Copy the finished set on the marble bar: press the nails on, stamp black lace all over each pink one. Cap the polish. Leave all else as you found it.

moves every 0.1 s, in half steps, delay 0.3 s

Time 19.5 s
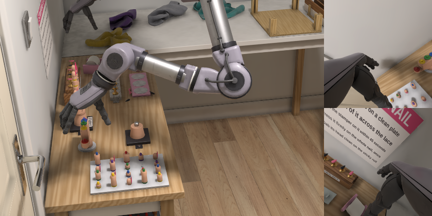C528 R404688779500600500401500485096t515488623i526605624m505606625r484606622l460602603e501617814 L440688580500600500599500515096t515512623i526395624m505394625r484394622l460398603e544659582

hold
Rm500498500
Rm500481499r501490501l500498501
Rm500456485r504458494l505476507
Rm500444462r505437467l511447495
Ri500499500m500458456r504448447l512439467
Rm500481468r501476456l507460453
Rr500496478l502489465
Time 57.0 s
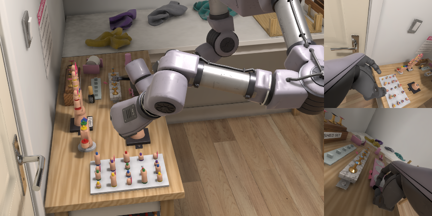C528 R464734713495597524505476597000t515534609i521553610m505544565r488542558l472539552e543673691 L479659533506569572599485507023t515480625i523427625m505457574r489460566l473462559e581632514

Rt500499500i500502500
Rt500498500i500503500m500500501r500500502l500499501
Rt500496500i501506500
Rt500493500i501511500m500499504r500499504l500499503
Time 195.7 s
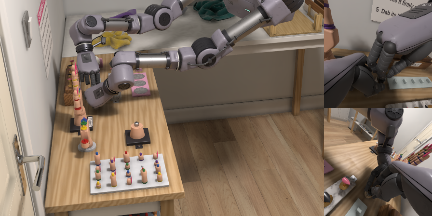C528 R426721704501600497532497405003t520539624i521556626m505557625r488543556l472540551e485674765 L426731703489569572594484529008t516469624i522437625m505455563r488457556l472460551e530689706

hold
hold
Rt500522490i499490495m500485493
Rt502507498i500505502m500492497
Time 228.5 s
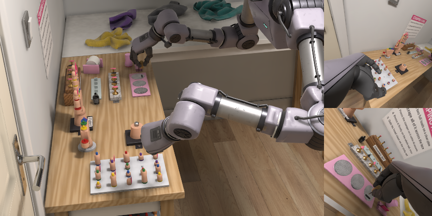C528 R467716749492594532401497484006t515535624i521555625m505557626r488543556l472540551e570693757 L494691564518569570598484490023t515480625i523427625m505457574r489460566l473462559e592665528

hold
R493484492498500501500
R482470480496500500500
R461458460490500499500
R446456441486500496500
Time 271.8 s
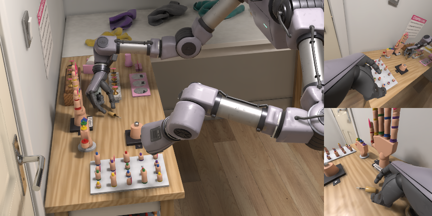C528 R439730682548578460425512435015t515525624i522568626m505543574r489540566l473538559e514682715 L494691564518569570598485490023t515480625i523427625m505457574r489460566l473462559e592664528

hold
hold
hold
hold
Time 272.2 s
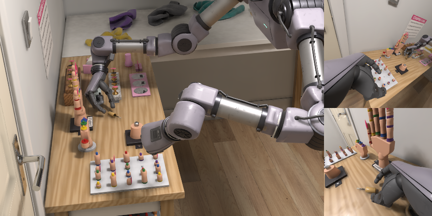C528 R439730682551575458426513434015t515525624i522568626m505543574r489540566l473538559e510679715 L494691564518569570598484490023t515480625i523427625m505457574r489460566l473462559e592665528

R508510493500506500500
R513518490500510500500
R516520488500508500500
R510516490
R504508495
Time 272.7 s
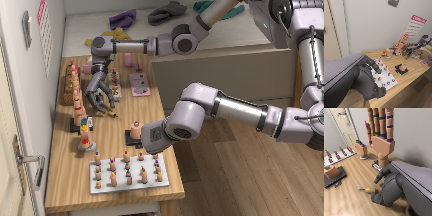C528 R439731682550575457425513435015t515525624i522568626m505543574r489540566l473538559e512680715 L494691564518569570598485490023t515480625i523427625m505457574r489460566l473462559e592665528

R502504499
hold
Ri500498500
Rt500504500i499495500
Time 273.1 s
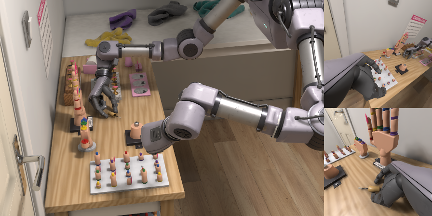C528 R441734680549575455423513438015t515525624i522567625m505543574r489540566l473538559e515684715 L494691564518569570598485490023t515480625i523427625m505457574r489460566l473462559e592665528

hold
Ri499495500
Rt500503501i499494500
Rt500503501
Rt500504500i499494499
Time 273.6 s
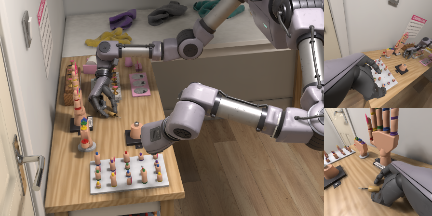C528 R441734679548575455423513438011t515528624i522564626m505543574r489540566l473538559e515684715 L494691564518569570598484490023t515480625i523427625m505457574r489460566l473462559e592665528

Rt500506500i500494500
Rt500504500i500498500
Rt500512496i499490496m500500499r500500499l500500499
Rt501522491i498481490m500500497r500500497l500500497
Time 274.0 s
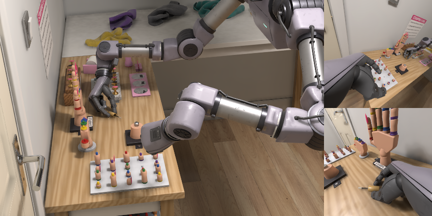C528 R441734680549575455423513438006t516531625i521559626m505543574r489540566l473538559e515684715 L494691564518569570598484490023t515480625i523427625m505457574r489460566l473462559e592665528

Rt503530487i498474486
Rt503529488m500500497r500500497
Rm500500497r500500497l500500498
Rm500500497l500500498
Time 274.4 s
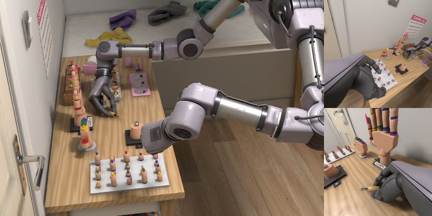C528 R441734680549575455423513438003t515532625i521556625m505543573r489540565l473538558e515684715 L494691564518569570598484490023t515480625i523427625m505457574r489460566l473462559e592665528

Rm500500497r500500497l500500498
Rm500500497r500501497l500501498
R500500500
R499484503m500500497r500501498l500501498
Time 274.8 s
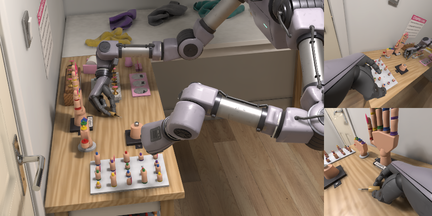C528 R441734680549575455423513438002t514533624i521556625m505543568r489540560l473538555e515684715 L494691564518569570598484490023t515480625i523427625m505457574r489460566l473462559e592665528

R497466506502498503500
R495450515510492526500t508524491i498478489m500501498r500501498l500501498
R492444523521486553500t509515495i499486494m500501498
R494448529528482569500t510518494i499484493r500501499
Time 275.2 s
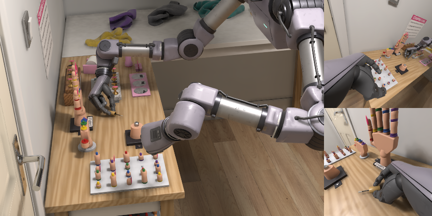C528 R441732680549575456423513438000t511534624i521555625m505543565r488542557l473539553e516684715 L494691564518569570598484490023t515480625i523427625m505457574r489460566l473462559e592665528

R492450534533478578500t509521492i499481491m500501499
R490452538535476581500t507524491i498478489
R491454540533476582500t506527489i498476487
R492456542533478582500t506528488i498474486
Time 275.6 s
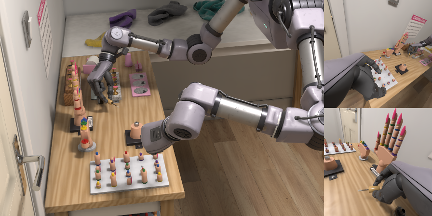C528 R438721686518595473428494431002t514533624i521556625m505544563r488543556l472540551e523690717 L494691564518569570598484490023t515480625i523427625m505457574r489460566l473462559e592665528

R490460543535478581500
R489464541533478578500t508528489i498475487
R490468538531480574500
R493486527521486553500
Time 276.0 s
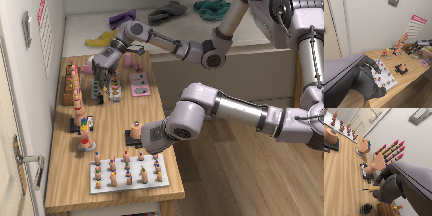C528 R434711695463593495450476417002t513534624i521556625m505545563r488543556l472540551e536697720 L494691564518569570598484490023t515480625i523427625m505457574r489460566l473462559e592665528

R496502516512492530500
R497506506504498511500t508524490i498477488
Rt508516494i499485493l500501499
R500502500500500500500t507513496i499488495
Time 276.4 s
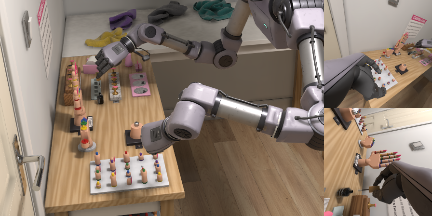C528 R431706703426567503473475407002t513534624i521556625m505545563r488543556l472540551e548700728 L494691564518569570598484490023t515480625i523427625m505457574r489460566l473462559e592665528

Rt506513496
hold
Rt503514496
hold
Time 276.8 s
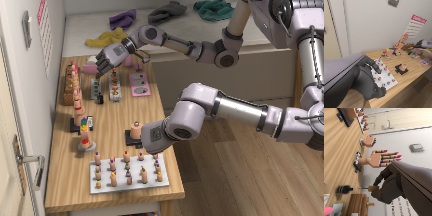C528 R431706703424565504474476406003t517533624i521557625m505545563r488543556l472541550e549700729 L494691564518569570598484490023t515480625i523427625m505457574r489460566l473462559e592665528

hold
R498506497510504497500
R497512495519508496500
R496516493516508496500t502516495i499487495
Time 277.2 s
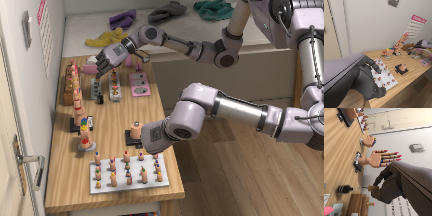C528 R431706703424565504474476406004t517532625i521557625m505545563r488543556l472541550e549700729 L494691564518569570598484490023t515480625i523427625m505457574r489460566l473462559e592665528

R498518497508504498500t502514495i499488495
hold
R501504502t503514496
hold
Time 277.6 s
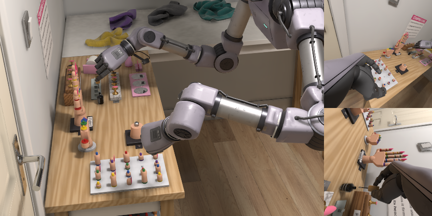C528 R430709702426566513470485406003t516533625i521557625m505545563r488543556l472541550e548701722 L494691564518569570598484490023t515480625i523427625m505457574r489460566l473462559e592665528

hold
hold
hold
R500504500
